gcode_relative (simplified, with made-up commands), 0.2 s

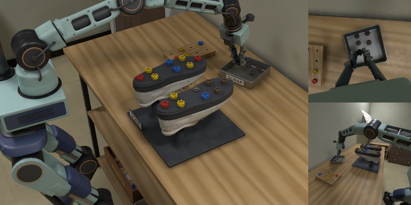R 797 -33 78, 28 15 -95, 45 -89 -1, 22. Base. Camera -14 -1314 1044, 26 74 -62, 93 -37 -6

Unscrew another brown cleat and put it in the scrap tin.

G91 G1 X-0.4 Y0.2 Z0.2 A0.0 B0.0 C0.0 S0.0
